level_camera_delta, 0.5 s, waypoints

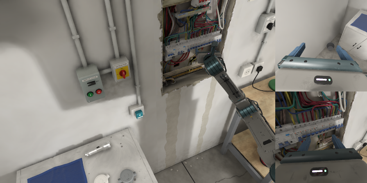R 320 606 950, 6 18 98, 100 0 -6, 74. L -265 582 -401, -74 64 18, 43 25 87, 110. Camera 1103, -6 68 73, 100 9 0

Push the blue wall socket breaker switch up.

R506478415507497500500 L501499500
